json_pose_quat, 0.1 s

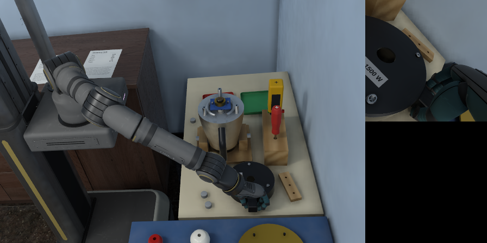R 596 -276 17, 0 0 -100, 100 1 0, 21, tips 13 21 104, 18 54 105, 4 55 105. Base. Camera 550 -928 952, -13 73 -67, 99 6 -13
{"arm": {"position": [0.596, -0.276, 0.017], "rotation": [0.001, -0.705, -0.710, 0.001], "gripper": 0.021, "thumb": [0.013, 0.021, 0.104], "index": [0.018, 0.054, 0.105], "middle": [0.004, 0.055, 0.105]}, "base": [0.000, 0.000, 0.000]}

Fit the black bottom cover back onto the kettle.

{"arm": {"position": [0.596, -0.276, 0.018], "rotation": [0.006, -0.705, -0.710, -0.007], "gripper": 0.006, "thumb": [0.015, 0.041, 0.098], "index": [0.017, 0.040, 0.100], "middle": [0.004, 0.048, 0.102]}}
